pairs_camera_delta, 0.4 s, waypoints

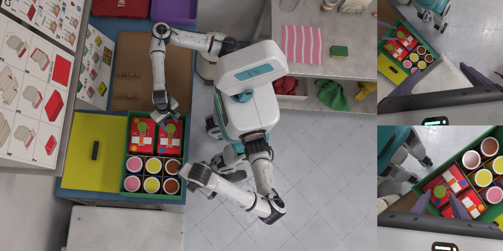R -92 -5 1708, 11 43 89, -75 63 -21, 60. L 26 227 1334, -3 29 96, 79 59 -16, 128. Base. Camera 1836, 3 -29 -96

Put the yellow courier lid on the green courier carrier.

R: position x=+0 y=+0 z=+1 rotation rx=+0.0 ry=-0.1 rz=+0.0 | base forward=+0 left=+0 turn_left=+2.1
